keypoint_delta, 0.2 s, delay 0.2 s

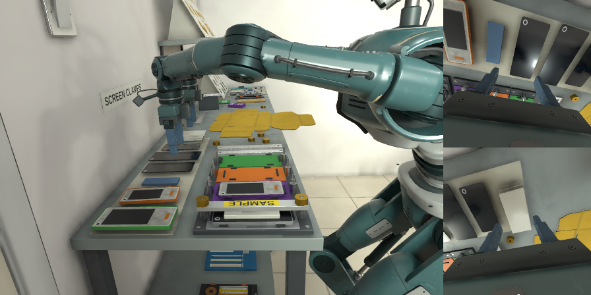R -129 266 1058, 1 100 0, 8 0 100, 66. L -142 259 771, 1 100 1, 8 -1 100, 75. Base. Camera 343, -2 34 94, 100 7 0

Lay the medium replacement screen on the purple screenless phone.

R500500500 L473531521497500501497500501 B500500500
